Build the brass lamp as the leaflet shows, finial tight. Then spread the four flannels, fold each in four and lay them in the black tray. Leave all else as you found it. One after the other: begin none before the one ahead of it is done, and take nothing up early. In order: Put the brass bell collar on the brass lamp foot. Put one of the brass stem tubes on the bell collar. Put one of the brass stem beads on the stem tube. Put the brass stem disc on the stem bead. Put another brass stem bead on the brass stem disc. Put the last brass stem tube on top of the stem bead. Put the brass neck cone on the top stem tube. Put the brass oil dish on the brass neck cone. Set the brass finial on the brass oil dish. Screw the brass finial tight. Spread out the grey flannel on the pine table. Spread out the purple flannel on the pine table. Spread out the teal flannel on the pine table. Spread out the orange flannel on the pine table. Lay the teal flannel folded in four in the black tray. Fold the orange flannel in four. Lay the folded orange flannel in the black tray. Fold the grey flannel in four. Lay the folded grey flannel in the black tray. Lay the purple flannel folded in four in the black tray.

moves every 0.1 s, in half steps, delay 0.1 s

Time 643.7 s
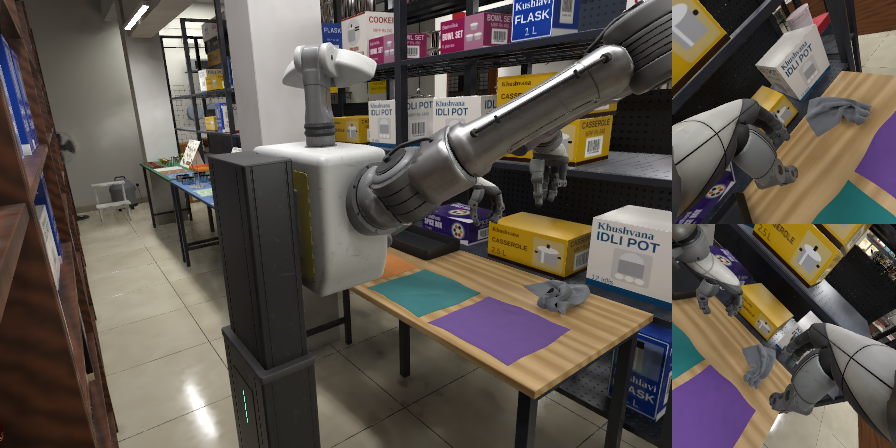C516 R622565501500600500568500573050t513518634i526584635m507583635r489543572e603489395 L608595560500600501402500480042t514478634i525420635m506420635r489420631e523605574

hold
L498496501e493484526
Le483460565
Le474440588
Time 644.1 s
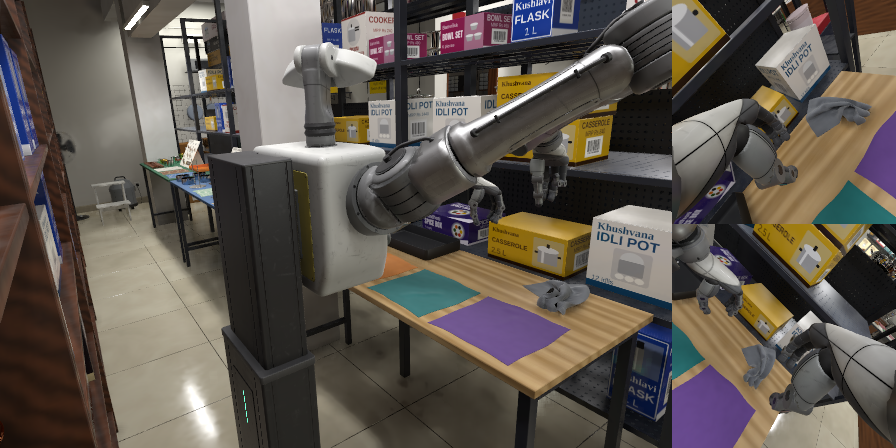C516 R622565501500600500568500573050t513518634i526584635m507583635r489543572e603489395 L608595560500600501402500479042t514478634i525420635m506420635r489420631e522601580

Le473428590
L496498501497500499500e476418585
Le477410578
Le480404568
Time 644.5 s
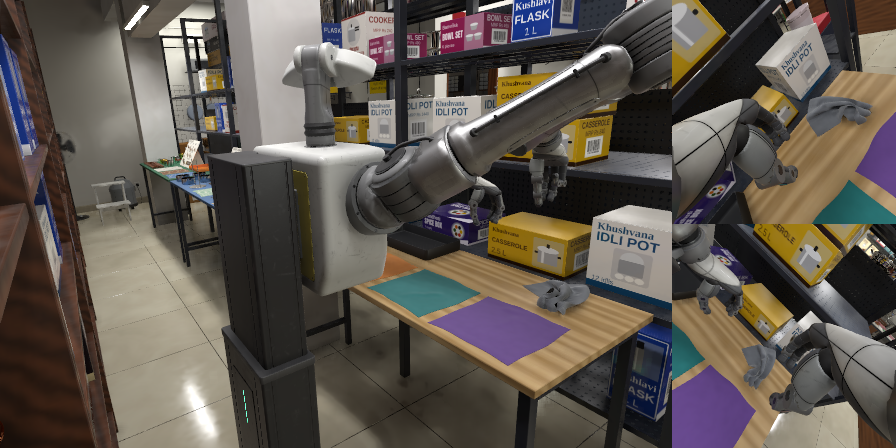C516 R622565501500600500568500573050t513518634i526584635m507583635r489543572e603489395 L608595560500600501402500479042t514478634i525420635m506420635r489420631e516584598

Le485400555
Le488396546
Le490408534
hold
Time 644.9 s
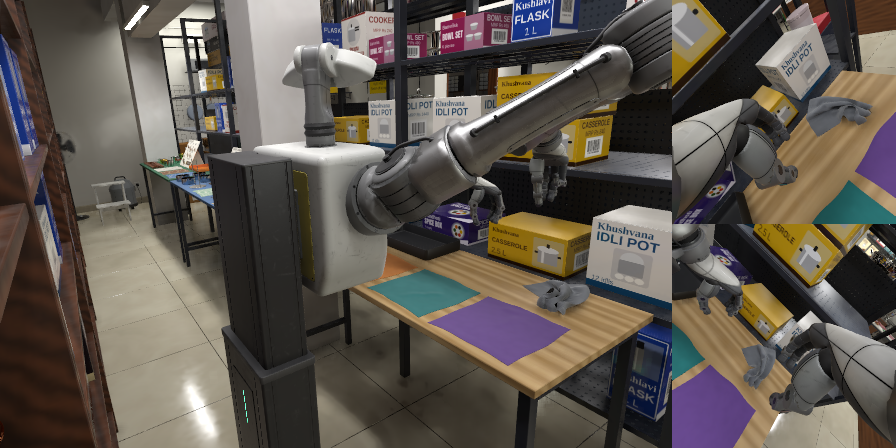C516 R622565501500600500568500573050t513518634i526584635m507583635r489543572e603489395 L608595560500600501402500479042t514478634i525420635m506420635r489420631e514562609

hold
hold
hold
L514508497
L532520494
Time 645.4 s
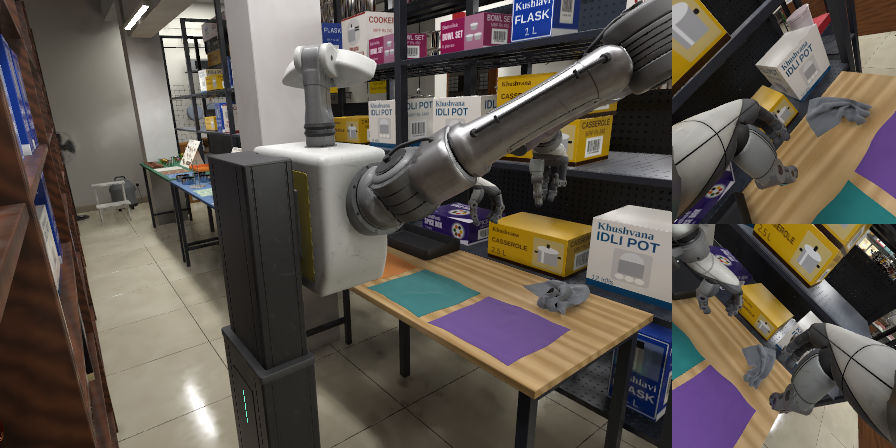C516 R621565501500600500568500573050t513518634i526584635m507583635r489543572e603489395 L608595560500600500402500479042t514478634i525420635m506420635r489420631e514562608

L550534491501500497500e537516473
L563544486e542518466
L571548485
L571550485
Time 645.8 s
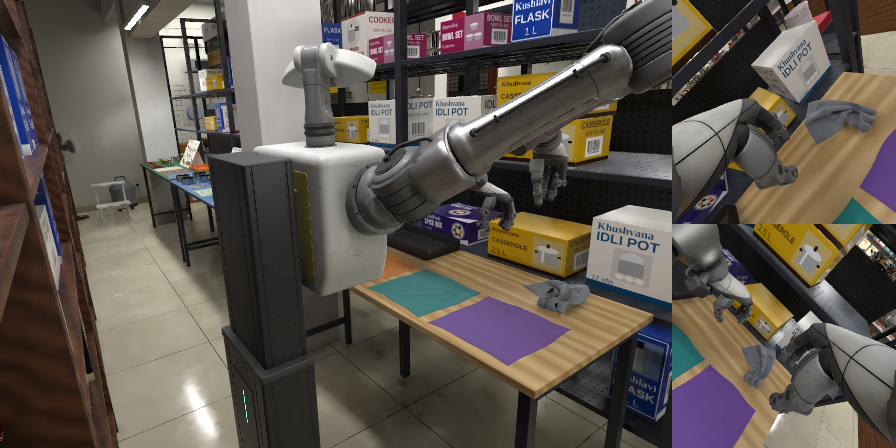C516 R622565501500600500568500573050t513518634i526584635m507583635r489543572e603489396 L621604558500600500402500480042t514478634i525420635m506420635r489420631e523565601

L571550485500500496500
L570548485
L564552488500500496500
L556558489
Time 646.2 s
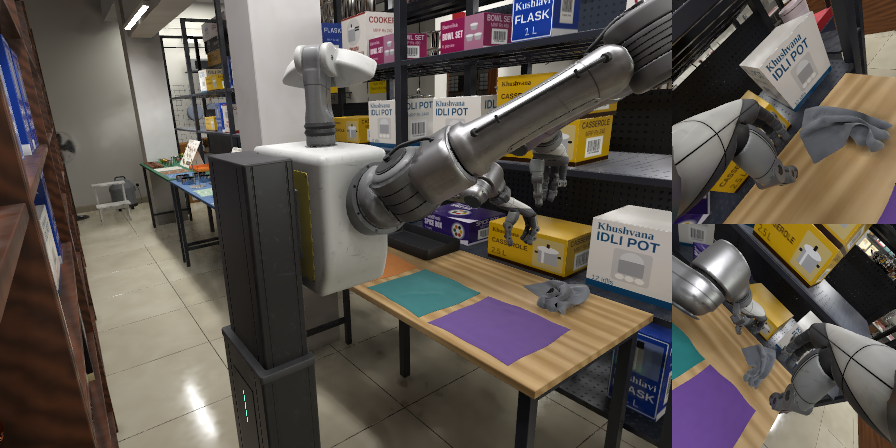C516 R622565501500600500568500573050t513518634i526584635m507583635r489543572e603489395 L637615555501600500402501480042t514478634i525420635m506420635r489420631e533571590

L544568491
L532572494
L520564496e512530465
L510546498e508520477
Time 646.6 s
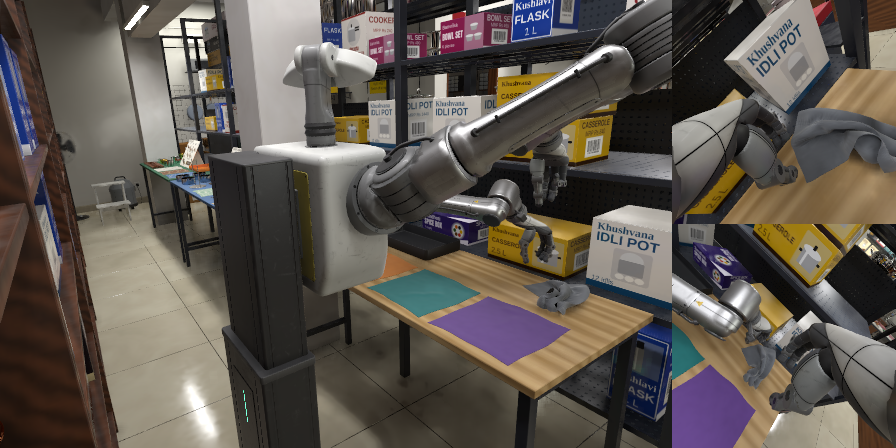C516 R622565501500600500568500573050t513518634i526584635m507583635r489543572e603489395 L646630553501600500402501480042t514478634i525420635m506420635r489420631e538577581

L502524499e504512488
hold
hold
hold
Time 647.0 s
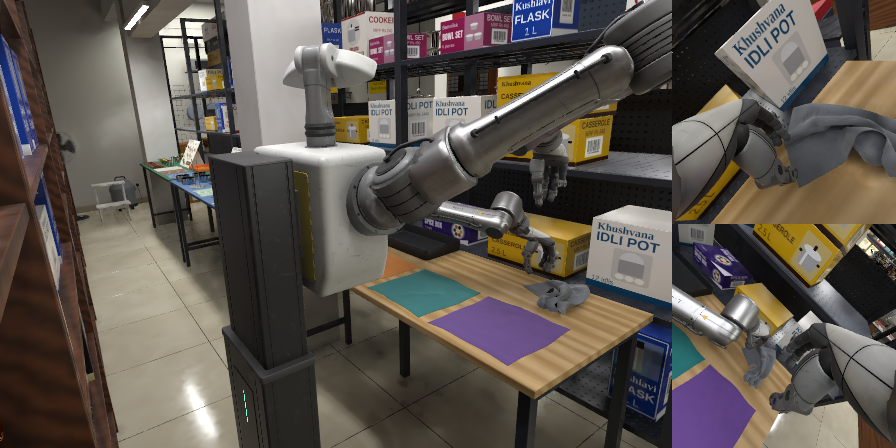C516 R622565501500600500568500573050t513518634i526584635m507583635r489543572e603489395 L648635553502600501402502480042t514478634i525420635m506420635r489420631e538579580

L498504501
L500510500
L500518500
L500522500
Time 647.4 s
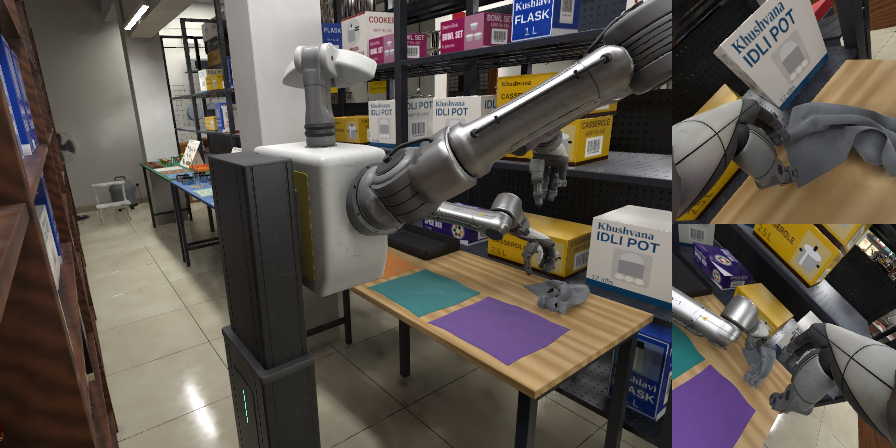C516 R622565501500600500568500573050t513518634i526584635m507583635r489543572e603489395 L648636553502600500402502480042t514478634i525420635m506420635r489420631e538580579

L498524501
L499522503
L500524500
L500524500
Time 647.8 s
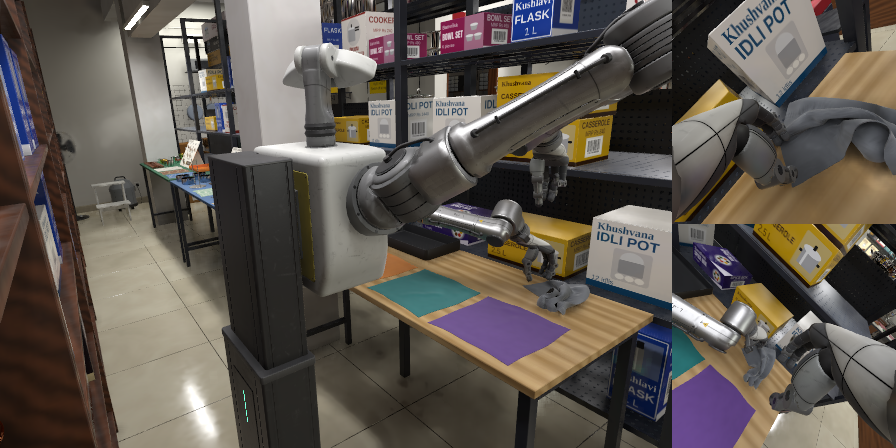C516 R622565501500600500568500573050t513518634i526584635m507583635r489543572e603489395 L649642553502600500402502480042t514478634i525420635m506420635r489420631e538583577

L498518501
L496512501
hold
hold
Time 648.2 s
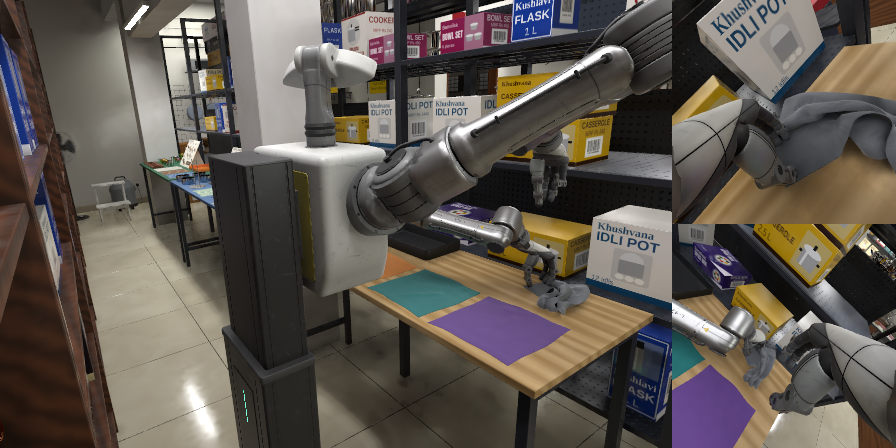C516 R622565501500600500568500573050t513518634i526584635m507583635r489543572e603489395 L649646553502600500402502480042t514478634i525420635m506420635r489420631e538584575

hold
hold
L498500501
L498502501
L496502500
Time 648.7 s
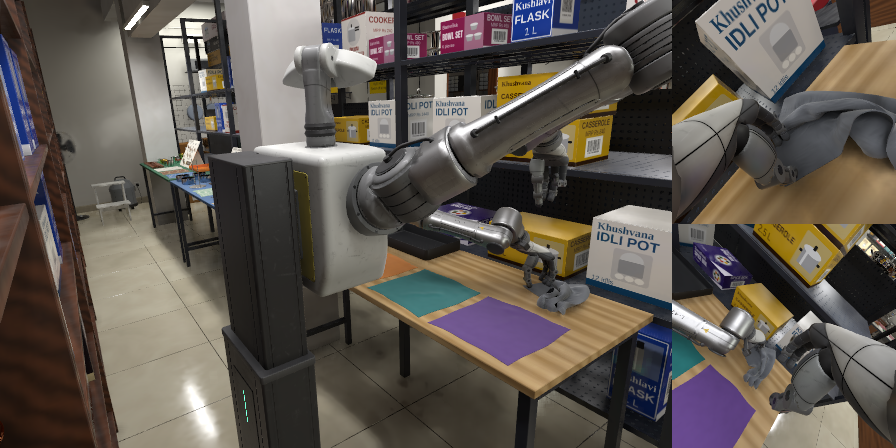C516 R622565501500600500568500573050t513518634i526584635m507583635r489543572e603489395 L649646553502600501402502480042t514478634i525420635m506420635r489420631e538585575

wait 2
Lt500501501
Lt500500501i500501500m500501500r500502500
Lt501497500i500504500m500505500r500505500
Lt501496500r500505500
Lt501495500i500504500m500505500r500505500
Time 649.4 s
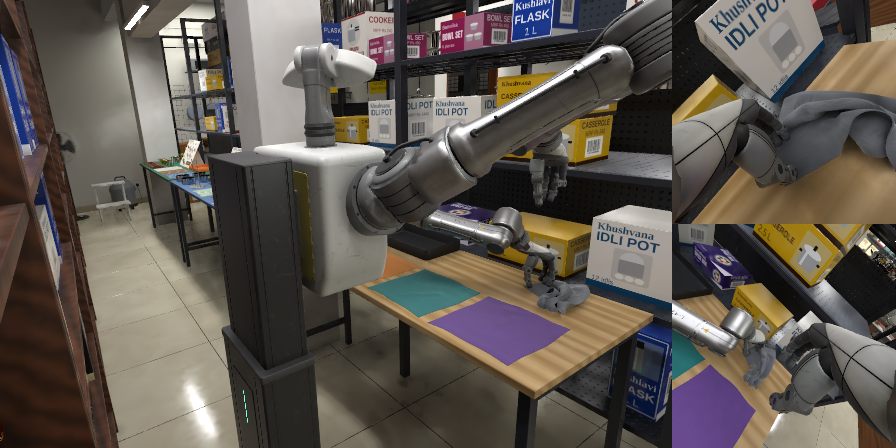C516 R621565501500600500568500573050t513518634i526584635m507583635r489543572e603489395 L649646553502600501402502480038t514477634i525422635m506423635r489423631e538585575

Li500504500m500505500r500505500
Lt501496500i500504500m500505500r500505500
Lt501495500i500504500m500505500r500505500
Li500504500m500505500r500505500
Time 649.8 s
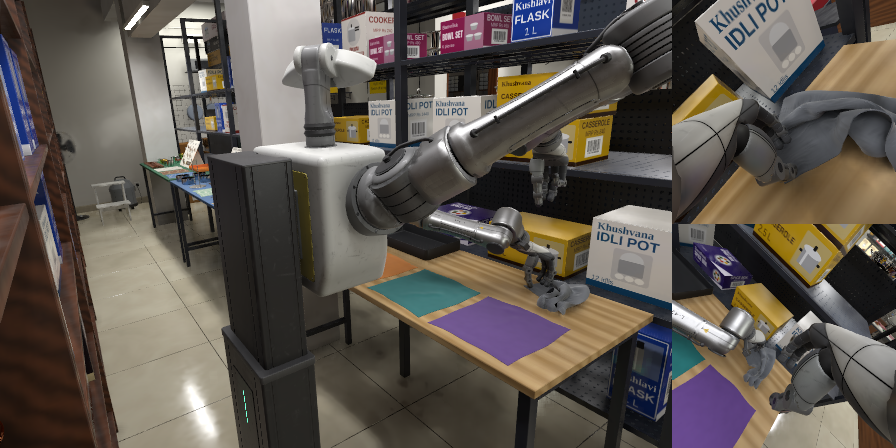C516 R621565501500600500568500573050t513518634i526584635m507583635r489543572e603489396 L649646553502600500402502480030t515474634i525427635m506429635r489429631e538585575

Lt501495500i500504500m500505500r500505500
Lt501495500i500504500m500505500r500505500
Lt501494500i500504500m500505500r500505500
Lt501494500i500504500m500505500r500505500
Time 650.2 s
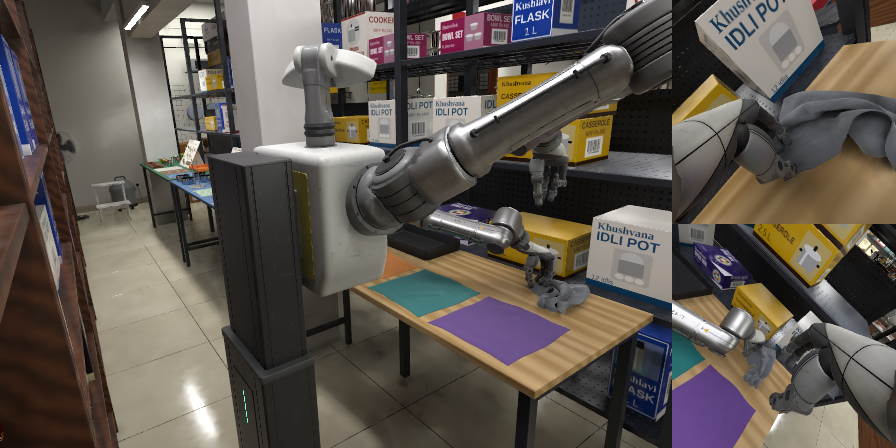C516 R621565501500600500568500573050t513518634i526584635m507583635r489543572e603489396 L649646553502600500402502480020t515470635i525432635m506435635r489436631e538584575

Lt501494500i500505500m500505500r500505500
Lt501494500i500505500m500505500r500505500
Lt501493500i500505500m500505500r500505500
Lt501493500i500505500m500505500r500505500
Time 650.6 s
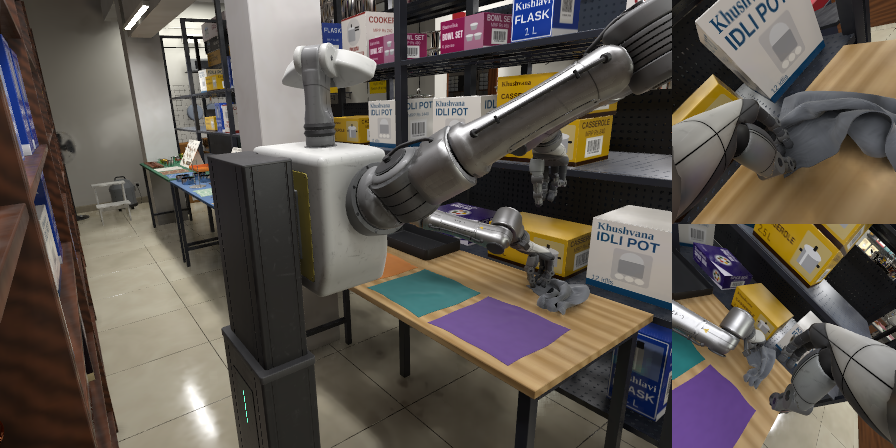C516 R621565501500600500568500573050t513518634i526584635m507583635r489543572e603489396 L649646553502600500402502480009t516465635i525438635m506441635r489442632e538584575

Lt501492499i500505500m500505500r500506500
Lt501492499i500505500m500505500
Lt501493500i500505500m500504500
Lt501494500i500506500
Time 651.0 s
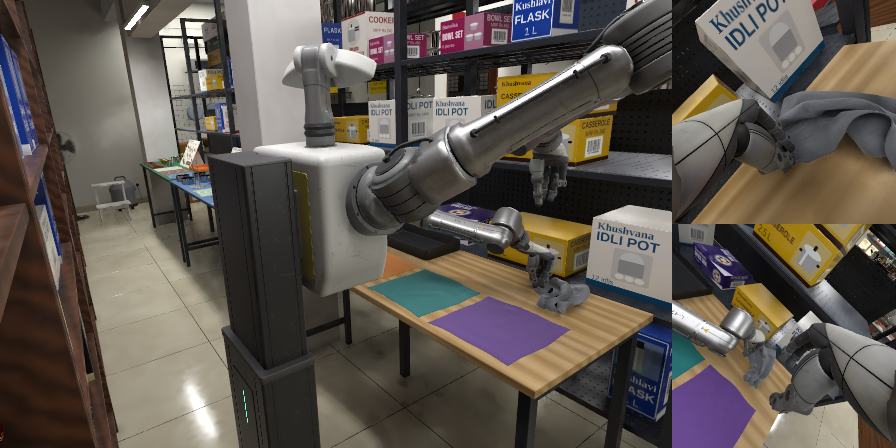C516 R622565501500600500568500573050t513518634i526584635m507583635r489543572e603489396 L649646553502600500402502480000t517458635i525443636m506447636r489448632e538585575

Lt501492500i500505499
Lt501488496i499506498m500503498
Lt503473489i496514495m499508496
Lt505461479i494522489m499511493
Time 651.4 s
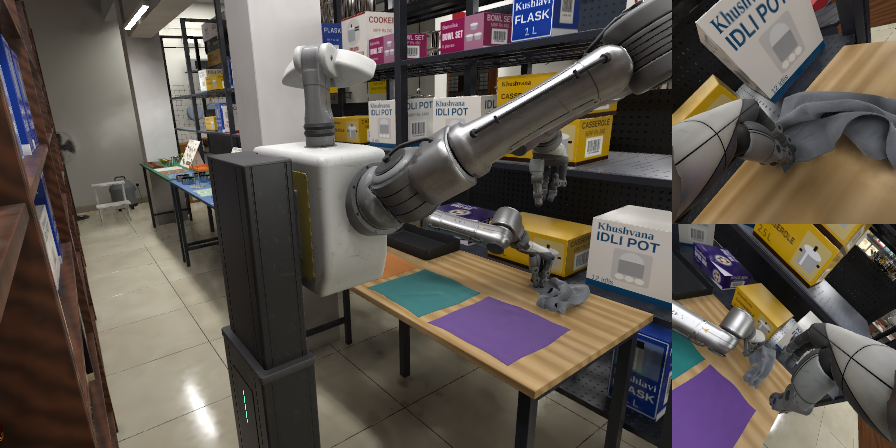C516 R621565501500600500568500573050t513518634i526584635m507583635r489543572e603489396 L649646553502600500402502480000t518455636i526446636m506448636r489449632e538585575

Lt506459477i493524488m499512493
Lt505462478
Lt505464479m500505497
Lt504465479
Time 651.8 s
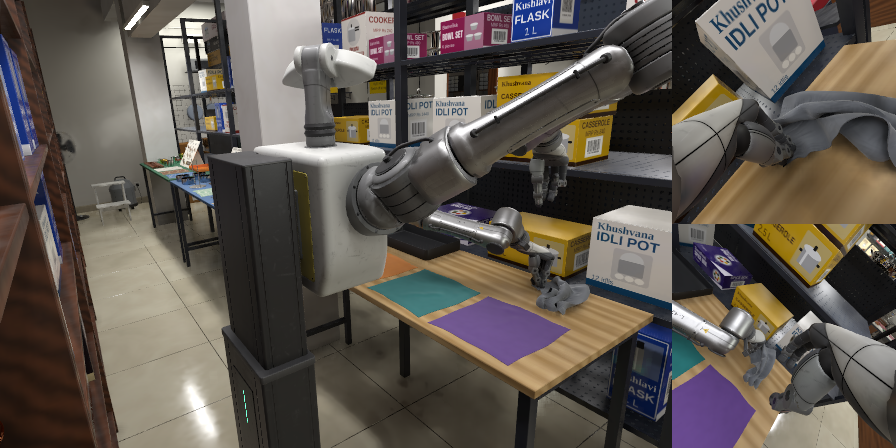C516 R622565501500600500568500573050t513518634i526584635m507583635r489543572e603489395 L649646553502600501402503480000t519449633i527444636m506457631r489449632e538585575

Lt504465480
Lt504465480
Lt504465480
Lt504465480
Lt504465480
Lt504465480
Lt504465480
Lt504465480
Lt504465480
Lt504465480
Lt504465480
Lt504465480
Lt504465480
Lt504465480
L497496499t504465480
L497492499t504465480
L498484501t504465480
L496476501t504466480
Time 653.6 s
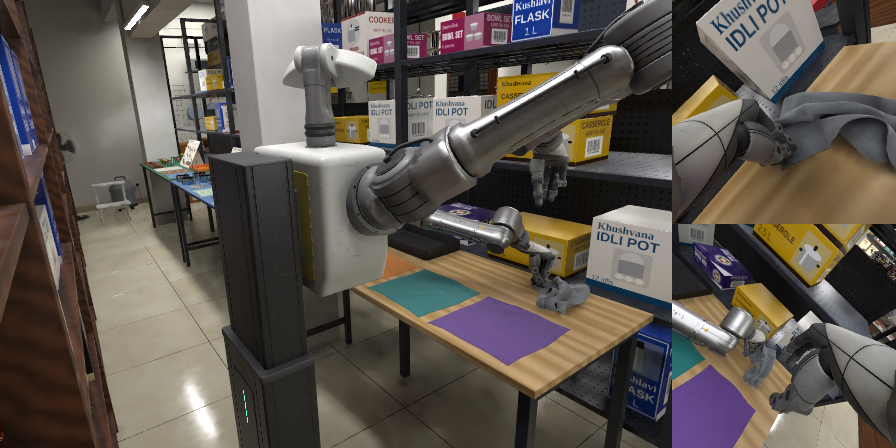C516 R622565501500600500568500573050t513518634i526584635m507583635r489543572e603489395 L649645553502600500402502480000t519448634i527444636m506457631r489449632e538584576

L496474501t504466480
L496476500t504466480
L497480499t499505501i498502499m501488505r500496500
L498486501
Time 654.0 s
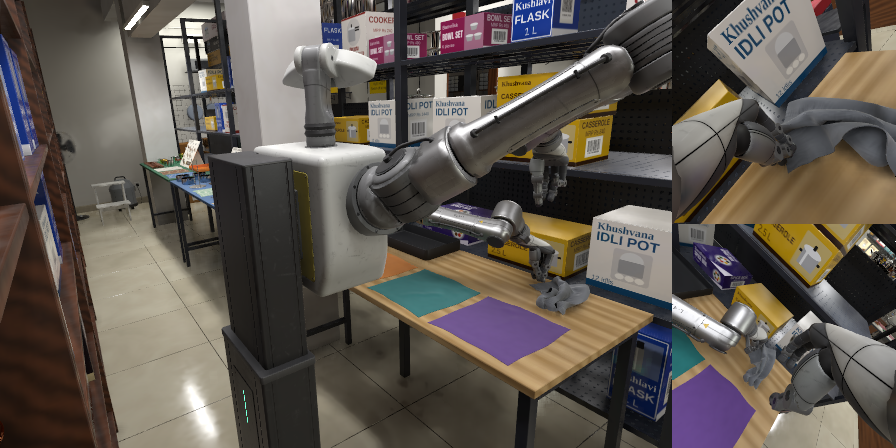C516 R622565501500600500568500573050t513518634i526584635m507583635r489543572e603489395 L649640553502600501402502480000t519449634i527443637m506456631r489448631e538582577

Li498502499
Lt499503500
Lt500500499i499504499m500494503
Lt500502500m500493503
Lt500501500
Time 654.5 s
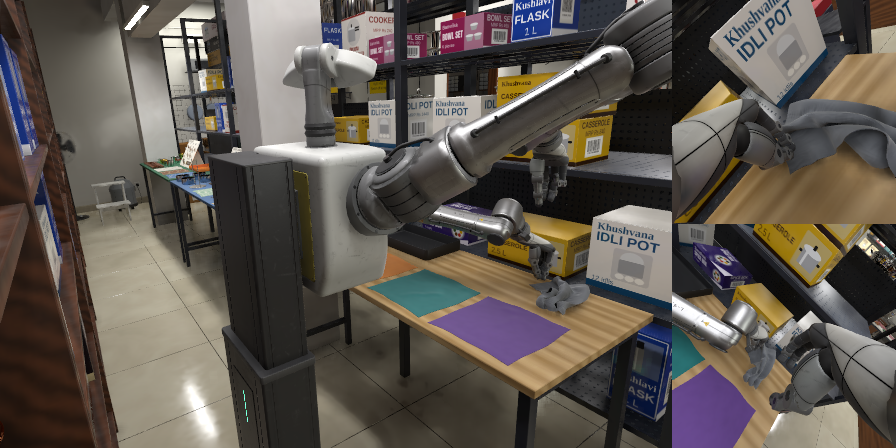C516 R622565501500600500568500573050t513518634i526584635m507583635r489543572e603489395 L649640553502600501402502480000t518451633i526442637m506452632r489445632e538582577

hold
Lt500500499
hold
Lt500499499i499504498
Lm500495503
L500498500t499505501i500497500m500489503r500494500
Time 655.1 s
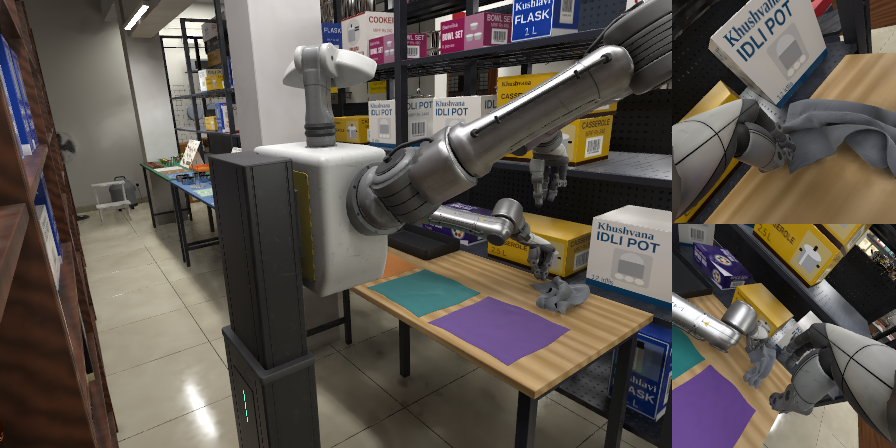C516 R622565501500600500568500573050t513518634i526584635m507583635r489543572e603489395 L649640553502600501402502480000t518452633i526443636m506450633r489445632e538582577

L502498499t497517501i501488501m500478504r500484501
L504498500t496524501i501479501m500476503r500480501e512490491
L505500502499500503500t497520500i500483500m500485500r500488499
L505498502i499489499m500491499r500491499
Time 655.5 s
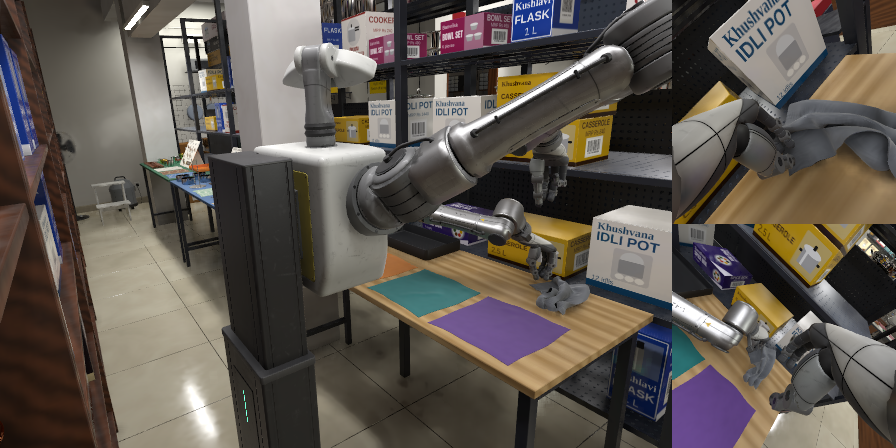C516 R622565501500600500568500573050t513518634i526584635m507583635r489543572e603489395 L650640553502600500402502480026t515470634i527428637m506428637r489428632e540580576

L505500502499502503500
L507500502t500501500i499499499
L507500502501500502500
L507498502501500502500t500499501m501500500
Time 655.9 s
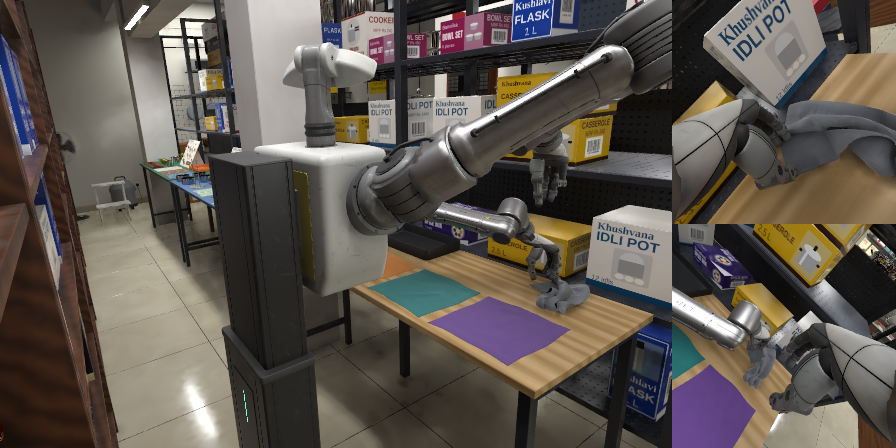C516 R622565501500600500568500573050t513518634i526584635m507583635r489543572e603489395 L652641553500600500402500481039t514477633i525422636m506422636r489422631e542579574

L507498502499502503500
L504500500
L503500501
hold
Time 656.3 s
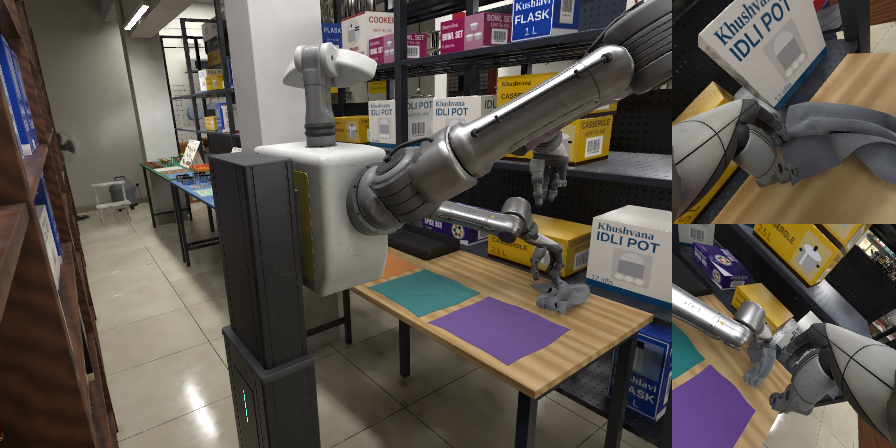C516 R622565501500600500568500573050t513518634i526584635m507583635r489543572e603489395 L654641553498600499402498481038t514476634i525422635m507422636r489422631e544578571

hold
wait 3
L496500500
L496504500
L496508500
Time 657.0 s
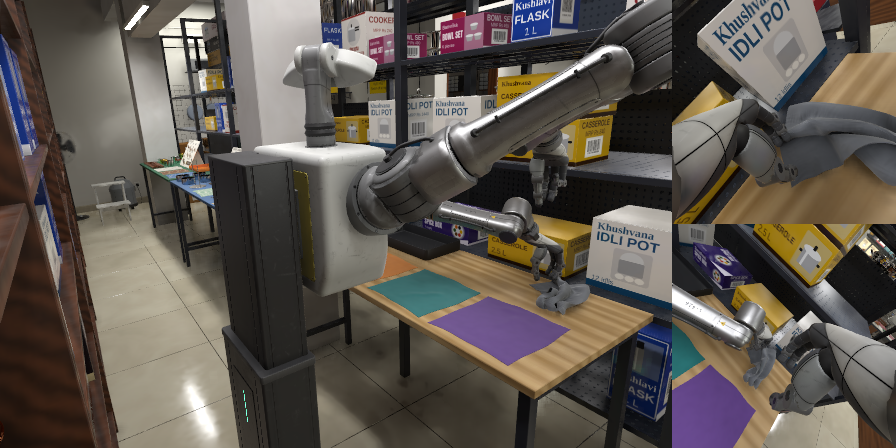C516 R622565501500600500568500573050t513518634i526584635m507583635r489543572e603489395 L654641553498600499402498481038t514476634i525422635m507422636r489422631e544578571

L496512501
L498512501
L497512499
L496512500
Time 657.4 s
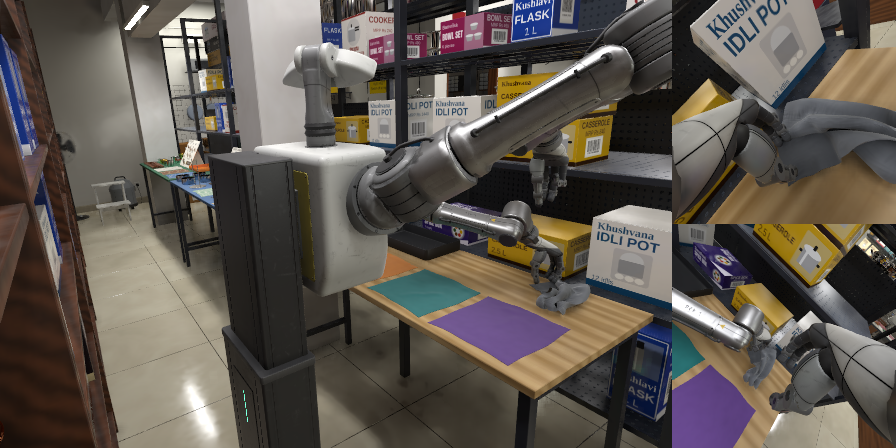C516 R622565501500600500568500573050t513518634i526584635m507583635r489543572e603489395 L654644553498600499402498481038t514476634i525422635m507422636r489422631e544580570

L496510501
L498508501
L497506499
L496506500501500502500
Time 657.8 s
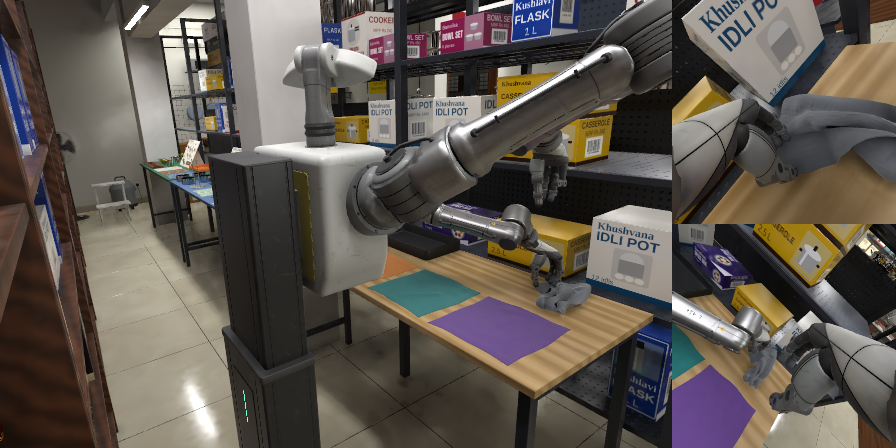C516 R621565501500600500568500573050t513518634i526584635m507583635r489543572e603489395 L654646553498600499402498481037t514476634i525423635m507423635r489422631e544581569

hold
hold
L496504500499500498500
L494504500500500496500i499500500
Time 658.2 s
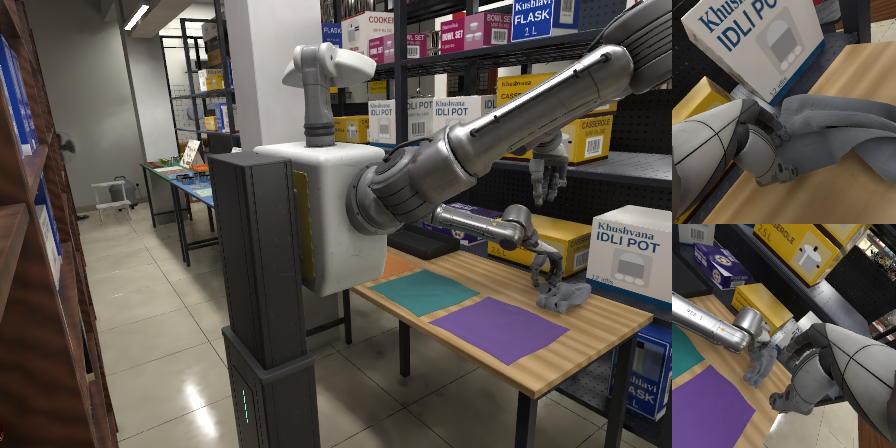C516 R621565501500600500568500573050t513518634i526584635m507583635r489543572e603489396 L654646553498600500402498481037t514476634i525423635m507423635r489422631e544581569

hold
L496504500m499499500
hold
Li501500500
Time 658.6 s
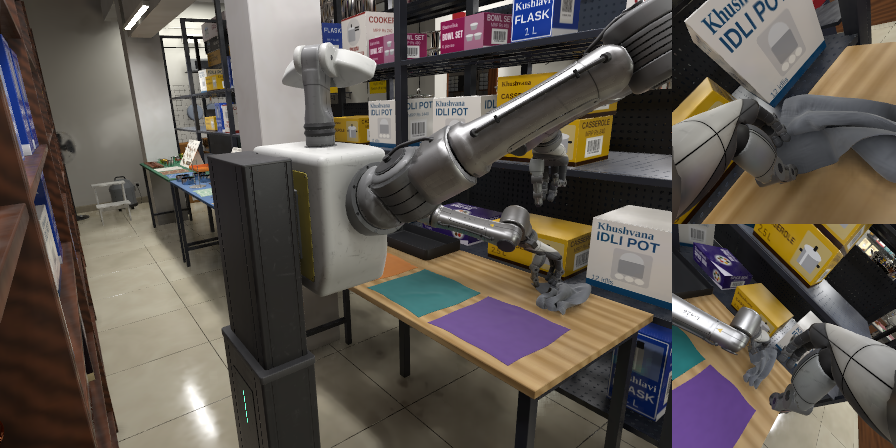C516 R621565501500600500568500573050t513518634i526584635m507583635r489543572e603489396 L654646553500600500402500481037t514476634i524422635m506423635r489422631e543582569

Lt500498499i501501500m500501500r500502500
Lt501495500i501504500m501504500r500505500
Lr500505500
Li500504500m500504500r500505500
Lt501495500i500504500m500504500r500505500
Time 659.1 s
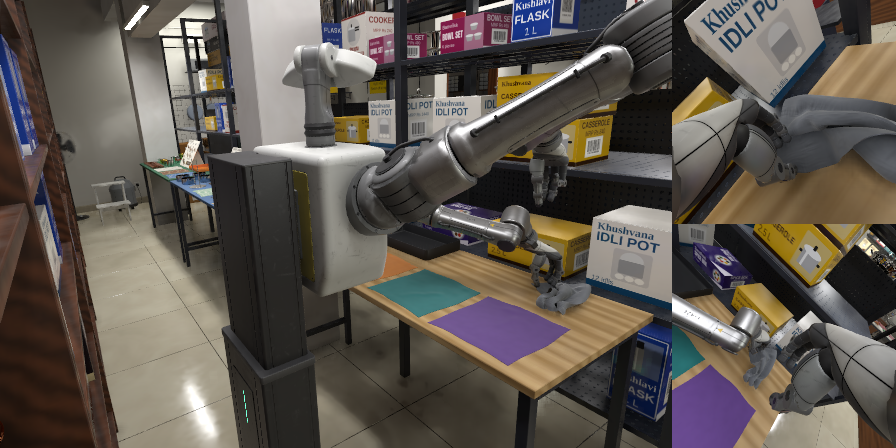C516 R621565501500600500568500573050t513518634i526584635m507583635r489543572e603489396 L654646553500600500402500481032t515474634i525426635m507426635r489426631e543582569

Lt501495500i500504500m500504500r500505500
Lt501495500i500505500m500504500r500505500
Lt501494500i500505500m500504500r500505500
Lt501494500i500505500m500504500r500505500
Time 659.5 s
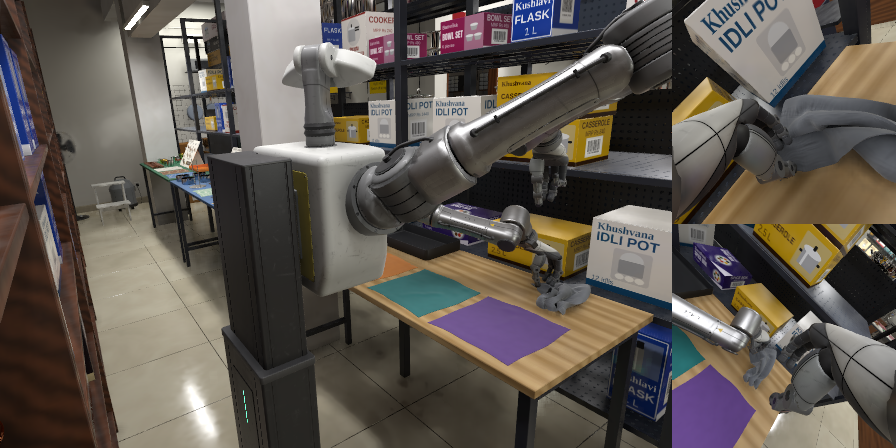C516 R621565501500600500568500573050t513518634i526584635m507583635r489543572e603489396 L654646553500600500402500481024t515471635i525431635m507430635r489433631e543581569

Lt501493499i500505500m500505500r500505500
Lt501493499i499505500m500505500r500505500
Lt501493500i499505500m500505500r500505500
Lt501495500i500506500m500505500r500505500
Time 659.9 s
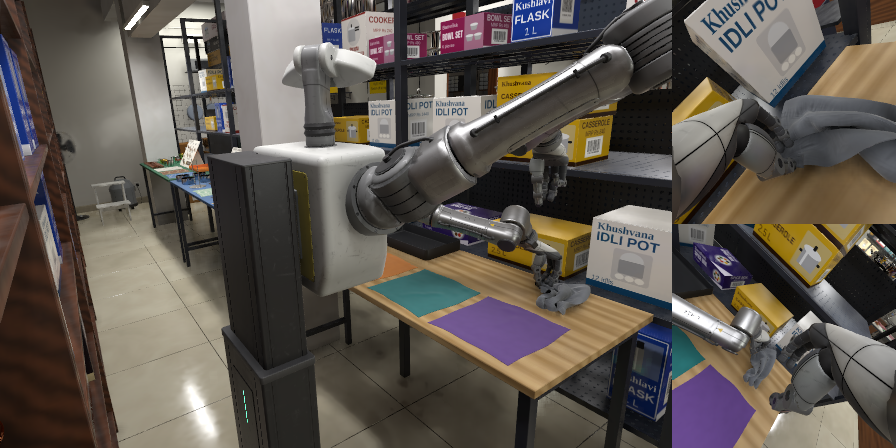C516 R622565501500600500568500573050t513518634i526584635m507583635r489543572e603489396 L654646553500600500402500481013t516465634i525436636m507436635r489439632e543581569

Lt501495500i500506500m500505500r500506500
Lt501493499i500506499m500505500r500506500
Li500507499m500505500r500506500
Lt501494499i500506499m500505500
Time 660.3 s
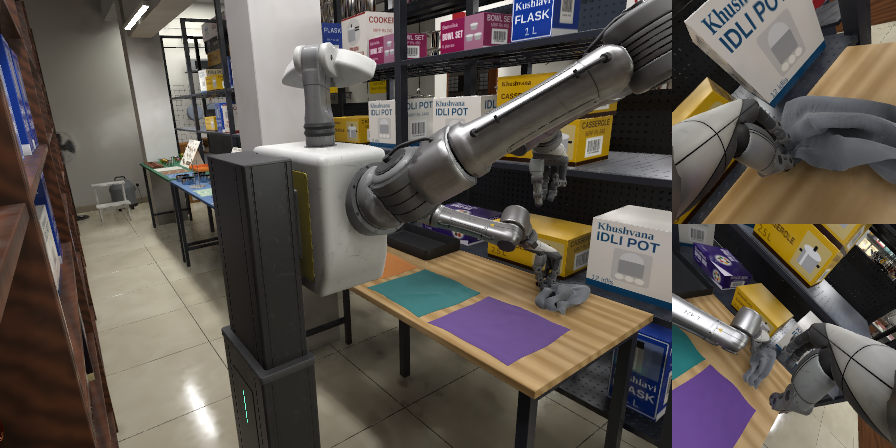C516 R621565501500600500568500573050t513518634i526584635m507583635r489543572e603489396 L654646553500600500402500481001t517460635i525443635m507442635r489446632e543582569

Lt501495500m500505500
Lt500499500m500503500
Lt502484495i497509497m500504498
Lt504469486i495516493m499508495
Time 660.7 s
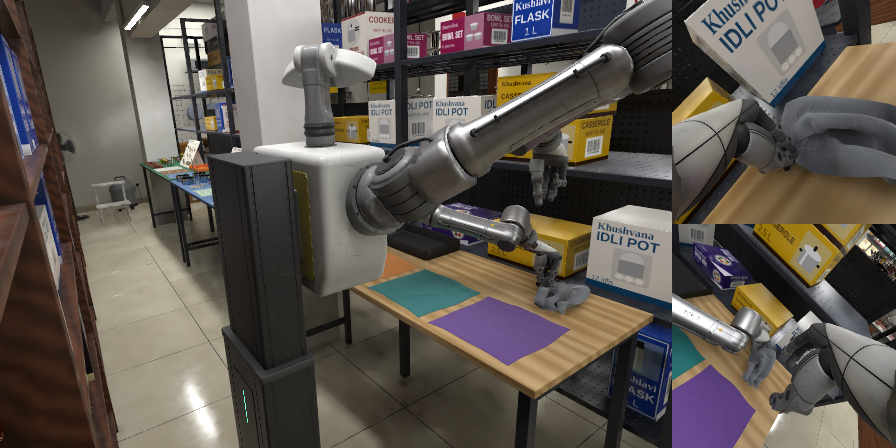C516 R621565501500600500568500573050t513518634i526584635m507583635r489543572e603489396 L654646553500600500402500481000t517459635i525446635m507447636r489449632e543582569

Lt505460478i494521489m499511493
Lt505464480
Lt504466481i491519490
Lt504467482m498508496
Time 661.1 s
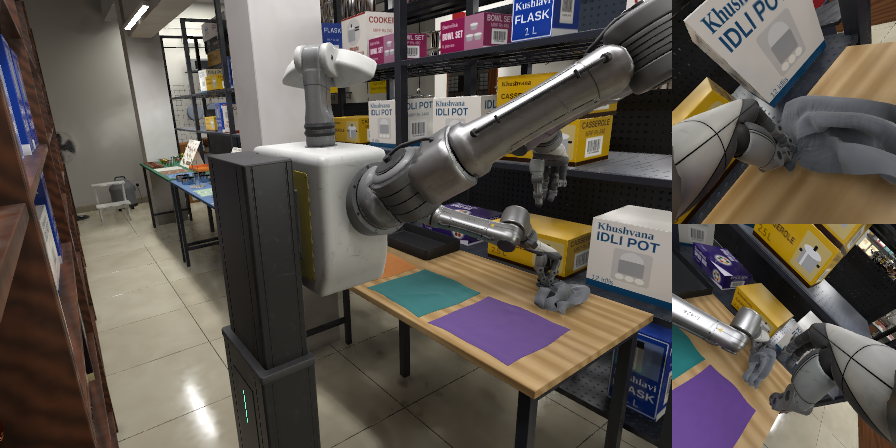C516 R622565501500600500568500573050t513518634i526584635m507583635r489543572e603489396 L654646553500600500402500481000t518451633i526447635m508450633r489449632e543582569

Lt504467481i492522489
Lt504467481i492522489
Lt504467481m497509496
Lt504466481
Lt504466481
Lt504466481
Lt504465481
Lt504465481
Lt504465480i492522488
Lt504465480
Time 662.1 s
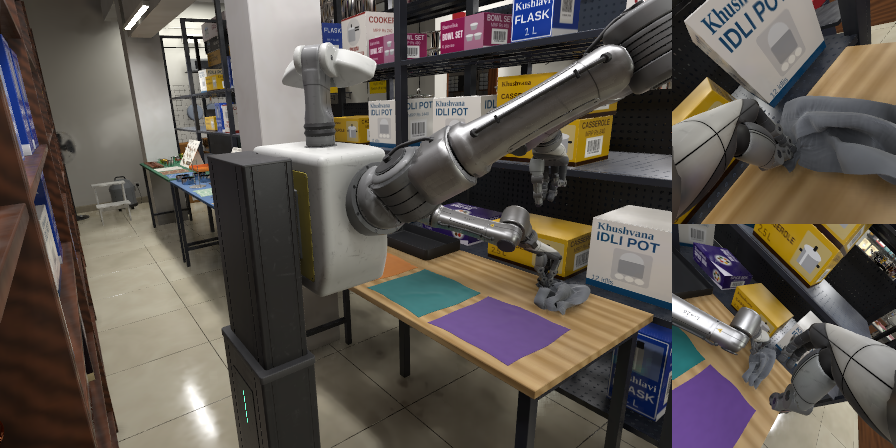C516 R621565501500600500568500573050t513518634i526584635m507583635r489543572e603489396 L654646553500600500402500481000t518451633i527447635m507451634r489449632e543582569

Lt504465480
Lt504465480
Lt504465480
L494498502t504465480
L494494502t504465480
L493486503t504466480
L491476504t504466480i492523488
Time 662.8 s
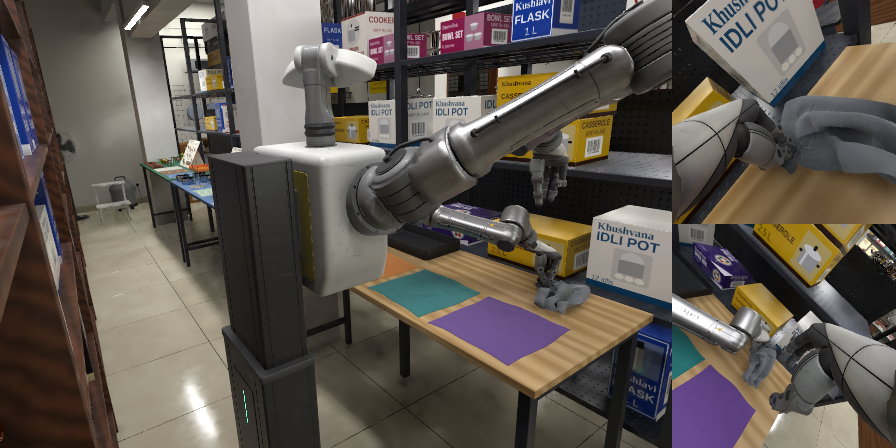C516 R622565501500600500568500573050t513518634i526584635m507583635r489543572e603489396 L654646553500600500402500481000t518451633i527446636m507451634r489449632e543581571

L491472504t504466480
L491474504t504466480
L491476504t504466480
L493476503t504466480i492524488
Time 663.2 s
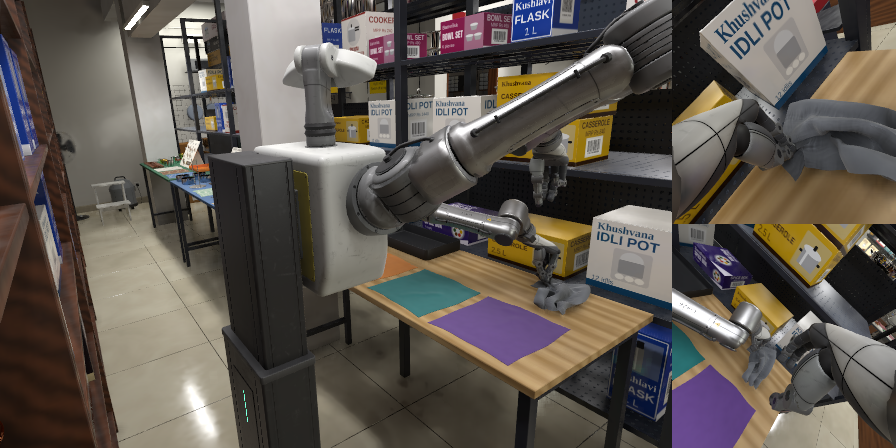C516 R622565501500600500568500573050t513518634i526584635m507583635r489543572e603489395 L652641554500600500402500481000t518451633i526446636m507451634r489449632e541580574

L494480502t504466480
L494484502t499502501i498501499m499495501r500496500
Lt499504502i499499500
Lt499503501m499495501
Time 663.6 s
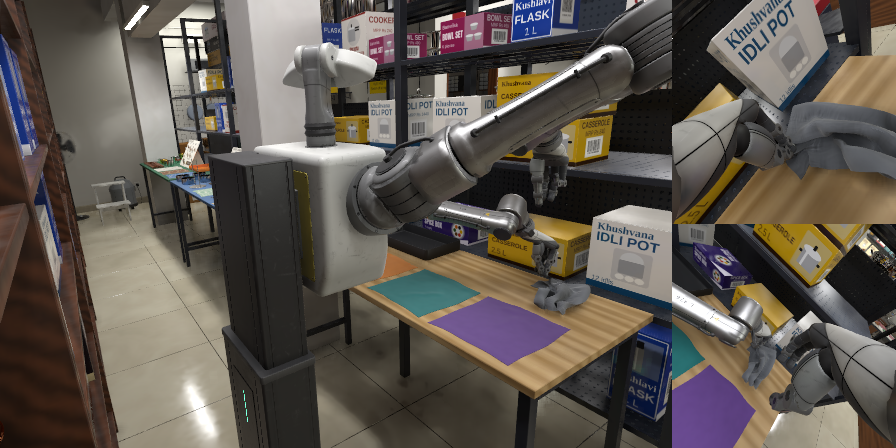C516 R622565501500600500568500573050t513518634i526584635m507583635r489543572e603489395 L652637555500600500402500481000t518452634i526444636m507449634r489447632e541578576

Lt502492496i498507497m499499500
Lt501494497i498506497
Li498506498
Lt500501500i499503499m500498501
L496498500500498500500
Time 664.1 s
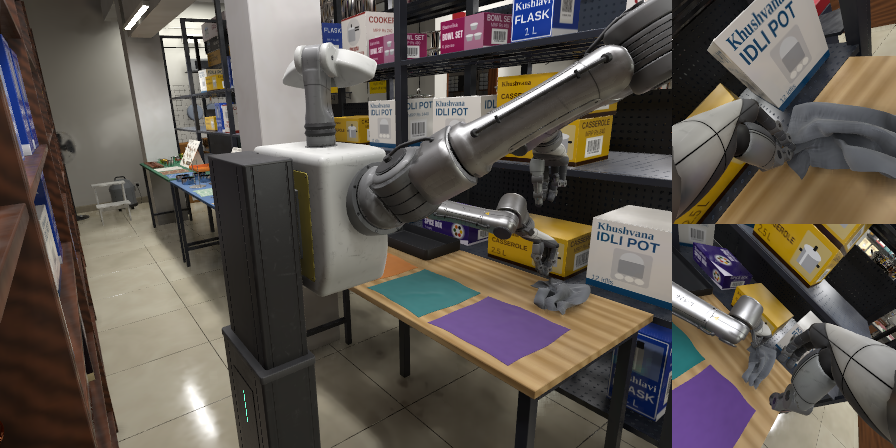C516 R622565501500600500568500573050t513518634i526584635m507583635r489543572e603489395 L652637555500600500402500481000t518451633i526443636m506448634r489445632e541578576

L496502500500494500500
L495506498500488500500e504502490
L494512496500482500500
L493518494499476498500
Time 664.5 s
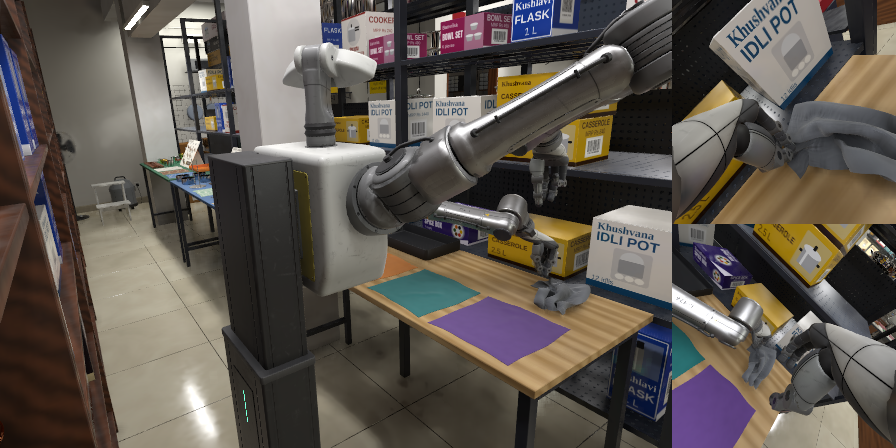C516 R622565501500600500568500573050t513518634i526584635m507583635r489543572e603489395 L651638554500600500403500475000t518452633i526443636m506448634r489445632e542579574

L493520494499476498500t500500499
L492520497500480500500i500502499
L495520498500486500500
L496520500
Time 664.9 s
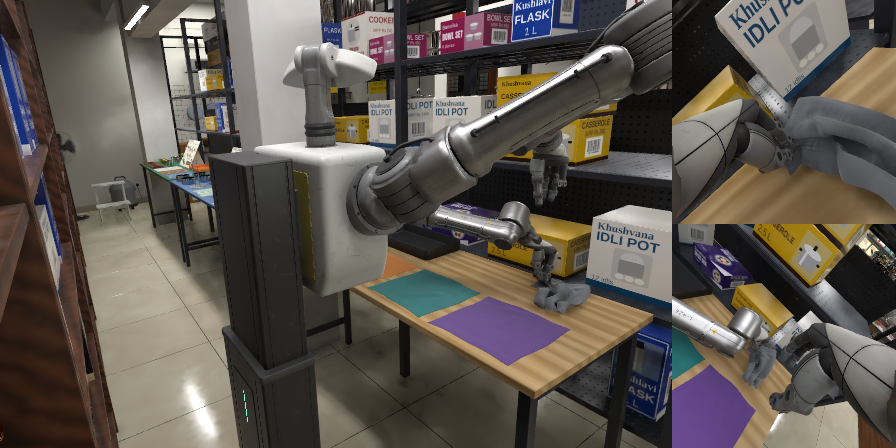C516 R622565501500600500568500573050t513518634i526584635m507583635r489543572e603489395 L650643553500600499409500459000t518453632i526443636m506447634r489445632e542583570

L496516501t500499500i499505499m500502501r500504500
L497512499t503486495i496513496m500506499
Lt506473487i494520491m500510496
L496502500t507465481i493523488m499511494
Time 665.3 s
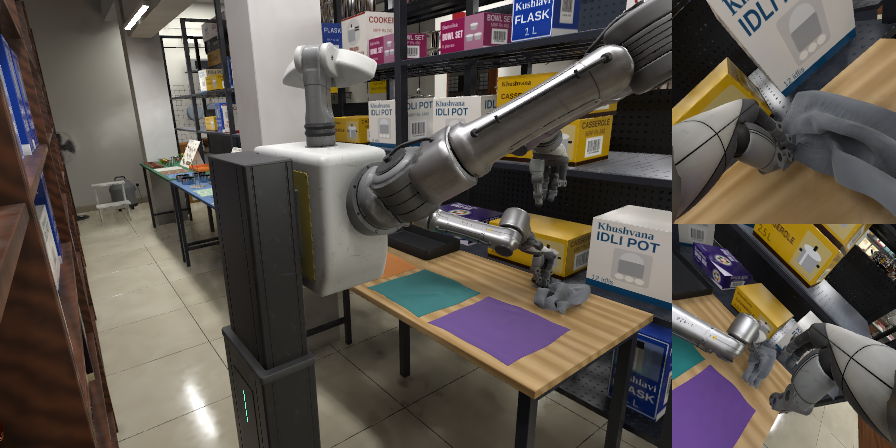C516 R622565501500600500568500573050t513518634i526584635m507583635r489543572e603489396 L651646553500600500409500458000t518453633i526446636m506450635r489448632e542585569

Li493524487
Li493525488m498508495
hold
Lt504466481
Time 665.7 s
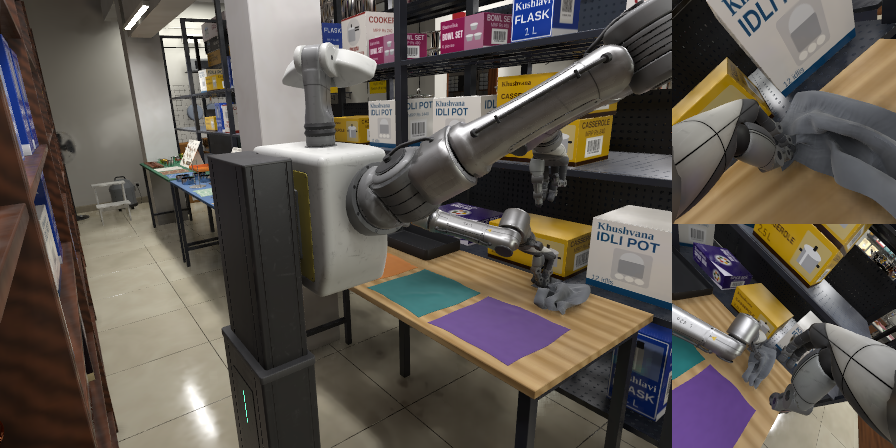C516 R622565501500600500568500573050t513518634i526584635m507583635r489543572e603489396 L651647553500600500409500458000t518451633i526446636m508452634r489449632e542585569

Lt504466481
Lt504466481
L496500501t504466481
L494500507500504500500t504466481
L489500515500508500500t504466481
L485500523500512500500t504466481
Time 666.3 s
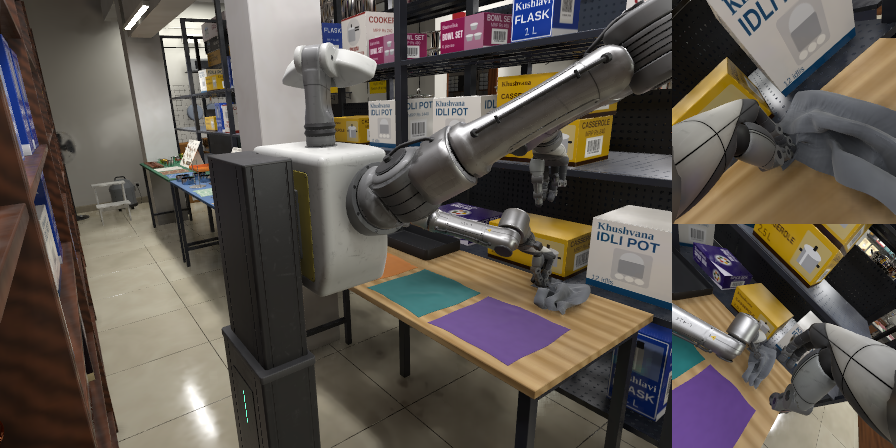C516 R622565501500600500568500573050t513518634i526584635m507583635r489543572e603489396 L650647554500600500408500460000t518451633i526446636m507452634r489449632e541585571

L484500530500516500500t504466481
L484500530500516500500t504466481
L484500530500516500500t504466481
L485500527500516500500t504466481e489488526
